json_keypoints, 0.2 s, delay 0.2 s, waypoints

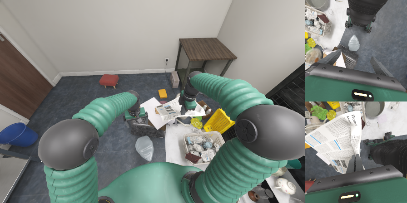R 425 -281 999, 0 0 -100, -100 8 0, 2. L 451 7 920, 0 0 -100, 0 100 0, 110. Base. Camera 109 -17 1563, 61 -14 -78, -22 -98 0
{"right": {"points": [425.1, -281.2, 1119.3, 436.3, -282.2, 999.3, 414.5, -280.4, 999.3]}, "left": {"points": [451.0, 6.5, 1040.1, 450.8, 71.6, 920.2, 450.8, -58.4, 920.0]}, "base": [0.0, 0.0, 0.000]}

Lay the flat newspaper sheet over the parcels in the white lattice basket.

{"right": {"points": [424.9, -281.1, 1079.3, 438.1, -282.4, 959.4, 412.7, -280.2, 959.3]}, "left": {"points": [450.9, 6.5, 1000.1, 450.8, 71.6, 880.2, 450.7, -58.4, 880.1]}, "base": [0.3, -0.4, 0.000]}
